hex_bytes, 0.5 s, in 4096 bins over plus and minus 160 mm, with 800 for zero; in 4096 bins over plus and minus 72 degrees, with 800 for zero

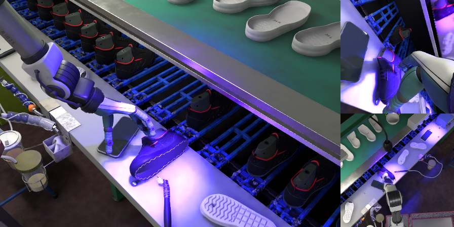R -110 651 597, 26 87 -42, 82 3 58, 96, tips 15 -12 123, 21 106 124, 4 106 125, -13 107 122. Camera 1552, 0 68 73, 100 0 0

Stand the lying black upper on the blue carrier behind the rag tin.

785909849791887BE6000800800800800800800800800800800800800
